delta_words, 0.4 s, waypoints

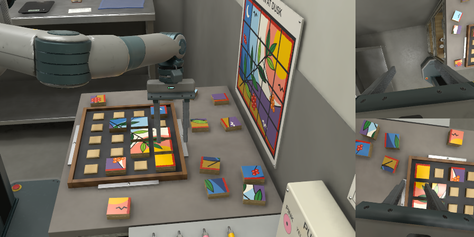R -18 609 846, 1 96 -26, -100 0 -6, 64. L -192 362 1500, 0 100 0, 10 0 -99, 128. Base. Camera 673, 0 54 84, 100 0 0

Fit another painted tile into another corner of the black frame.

R right 94 down 16 near 52 tipaway 13 cw 10 tipright 1 L right 1 tipaway 0 B500500500
